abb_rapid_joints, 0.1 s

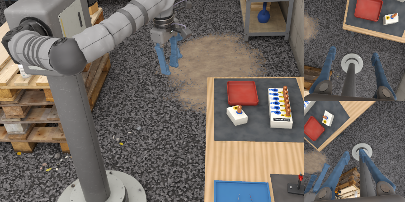R joints 106 38 -89 98 -114 116 -137, 525 -148 289, 3 7 -100, -33 -94 -7, 34. L joints 103 34 -94 117 -130 112 -123, 488 120 220, 24 10 -96, 21 -98 -5, 124. Camera 823 -1172 925, -28 76 -59, 96 28 -9
T_ROB_R: MoveAbsJ [106.0,37.6,-88.9,98.5,-114.2,116.0,-137.3], vmax, fine, tool0;
T_ROB_R: g_MoveTo 33.6;
T_ROB_L: MoveAbsJ [103.4,34.1,-94.1,116.9,-130.1,112.4,-123.1], vmax, fine, tool0;
T_ROB_L: g_MoveTo 124.0;

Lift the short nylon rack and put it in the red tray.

T_ROB_R: MoveAbsJ [103.6,36.3,-89.4,90.0,-116.1,112.8,-134.7], vmax, fine, tool0;
T_ROB_L: MoveAbsJ [100.5,26.1,-97.5,109.3,-138.3,109.7,-117.1], vmax, fine, tool0;
